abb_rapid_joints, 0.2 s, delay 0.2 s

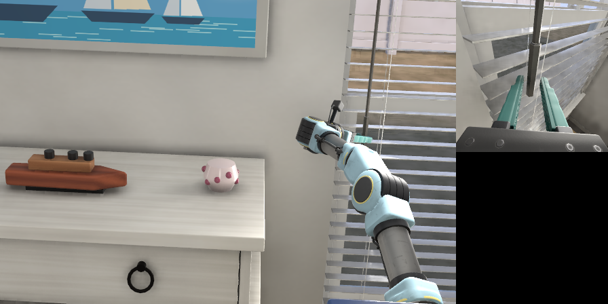R joints 84 56 28 40 83 -68 86, 180 -981 1357, -67 -69 -28, -71 70 0, 27. Torso joints 781. Camera 500 896 2001, 3 -94 -35, -100 -5 3
MoveAbsJ [84.2,55.7,28.4,39.7,83.3,-68.2,85.6], vmax, fine, tool0;
g_MoveTo 27.4;
Set_torso [781.4];

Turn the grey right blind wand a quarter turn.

MoveAbsJ [84.2,56.3,28.4,38.6,83.2,-67.8,85.2], vmax, fine, tool0;
